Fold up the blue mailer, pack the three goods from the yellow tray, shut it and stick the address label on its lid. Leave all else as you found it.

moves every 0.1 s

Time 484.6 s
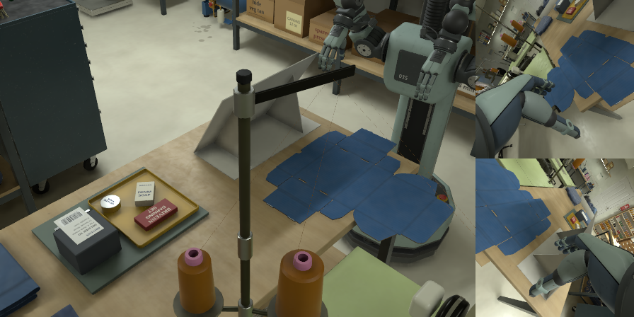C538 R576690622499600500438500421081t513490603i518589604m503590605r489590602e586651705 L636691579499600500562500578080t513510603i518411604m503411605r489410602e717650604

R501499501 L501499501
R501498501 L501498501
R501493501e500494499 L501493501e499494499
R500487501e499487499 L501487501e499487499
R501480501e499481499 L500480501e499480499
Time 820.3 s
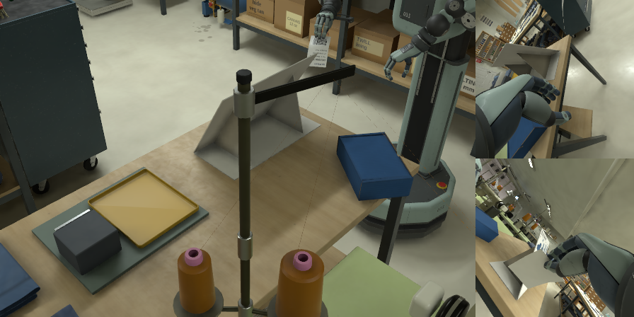C538 R575694679473567431476425438000t512534604i517544605m503542605r490542602e585665797 L631706628500600499600500502035t513485605i518437605m503437605r490436602e715621617

B503529490
B503535487
B504542485
B505547483
B506552481
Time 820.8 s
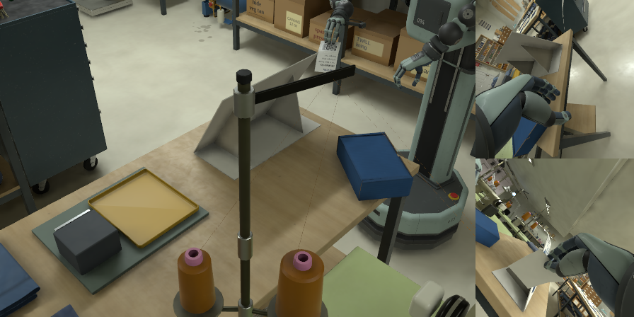C538 R583694667469567432473426439000t512534604i517544605m503542605r490542602e597665785 L636706612500600500600500497035t513485605i518437605m503437605r490436602e719621599

B507556479
B507561477
B508565475
B508568474
B508571474
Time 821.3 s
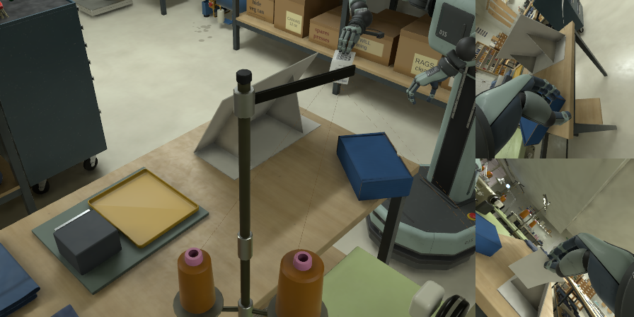C538 R592694646463567435467426442000t512534604i517544605m503542605r490542602e617665764 L641707588500600500599500488035t513485605i518437605m503437605r490436602e722621568

B509573473
B509574473
B509574472
B509575472
B509574472
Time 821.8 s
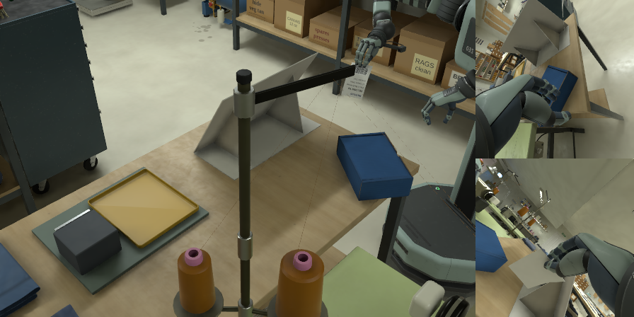C538 R602694621457567439462426445000t512534604i517544605m503542605r490542602e638665736 L644707558500600500598500478035t513485605i518437605m503437605r490436602e723621531

B509573473
B508571474
B508569474
B508565475
B507562477
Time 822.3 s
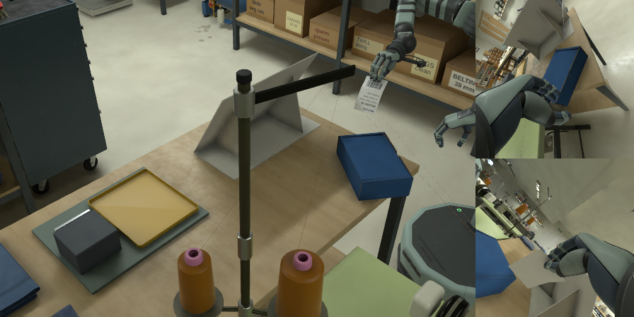C538 R608694597451567444457426449000t512534604i517544605m503542605r490542602e655665708 L644707530500600500595500469035t513485605i518437605m503437605r490436602e720621496

B506558479
B506553480
B506547482
B505542485
B504536487
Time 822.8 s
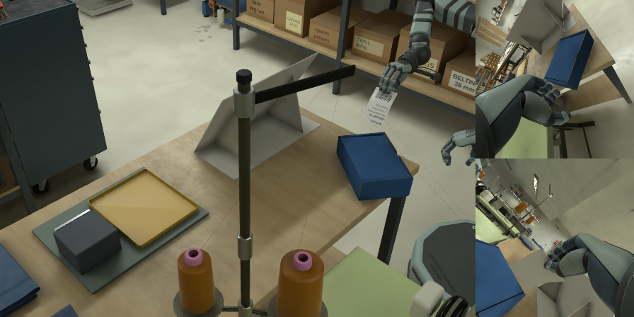C538 R611694580448567447453426452000t512534604i517544605m503542605r490542602e665665686 L642707511500600500593500463035t513485605i518437605m503437605r490436602e716621470

B503530489
B502523491
B501516494
B501509496
hold
